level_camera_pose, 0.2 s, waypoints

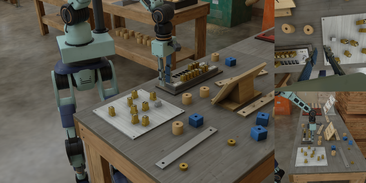R 77 612 1239, 0 100 0, -65 0 -76, 27. Base. Camera 704, -3 47 88, 100 7 0
R519653560500600500435500424027 B500500500

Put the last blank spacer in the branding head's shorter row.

R513654549500600499418500442027
